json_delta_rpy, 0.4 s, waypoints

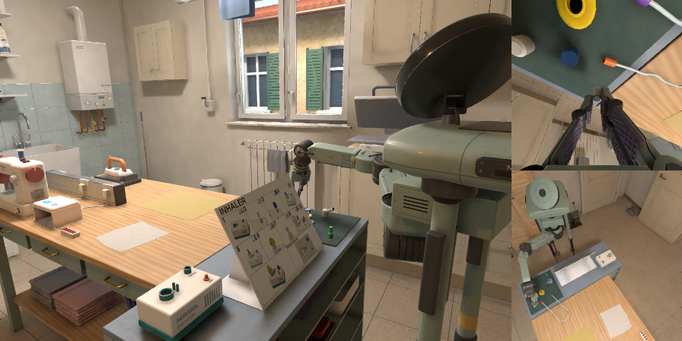R 878 -300 896, 34 -16 -93, 58 81 7, 13. Base. Camera -123 807 1382, 73 -64 -24, -66 -75 -3

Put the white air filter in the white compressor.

{"arm": {"position": {"x": 5.1, "y": 90.5, "z": 44.2}, "rotation": {"roll": 14.0, "pitch": -9.2, "yaw": -22.8}, "grip": 0.00}, "base": {"forward": -0.1, "left": 0.1, "turn_left": 0.0}}
